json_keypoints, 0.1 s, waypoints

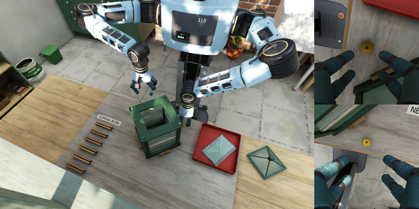R 358 -157 181, 0 0 -100, 19 -98 0, 52, tips 19 -34 131, 19 34 131, -19 34 131, -19 -34 131. L 386 63 62, 0 0 -100, 98 19 0, 38, tips 18 27 131, 19 -27 131, -19 -27 131, -19 27 131. Camera 846 125 810, -54 -25 -80, -35 93 -5
{"right": {"points": [357.5, -157.1, 301.1, 350.8, -121.7, 181.1, 364.2, -192.2, 181.1], "thumb": [18.6, -34.3, 131.3], "index": [18.6, 33.6, 130.5], "middle": [-18.6, 34.1, 131.3], "ring": [-18.6, -34.1, 130.8]}, "left": {"points": [386.1, 63.2, 181.8, 414.5, 68.5, 61.8, 357.7, 57.3, 61.9], "thumb": [18.5, 26.9, 130.7], "index": [18.6, -27.2, 131.2], "middle": [-18.6, -27.2, 130.9], "ring": [-18.6, 27.2, 130.8]}}

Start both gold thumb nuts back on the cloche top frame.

{"right": {"points": [352.4, -159.8, 222.5, 346.1, -123.5, 102.6, 358.0, -195.2, 102.3], "index": [18.6, 34.6, 130.5], "middle": [-18.6, 34.0, 131.3], "ring": [-18.6, -34.5, 130.9]}, "left": {"points": [386.5, 63.5, 181.9, 414.9, 68.6, 61.9, 357.9, 58.0, 61.9], "thumb": [18.4, 26.9, 130.7], "index": [18.6, -27.3, 131.1], "middle": [-18.6, -27.3, 130.8], "ring": [-18.6, 27.3, 130.8]}}
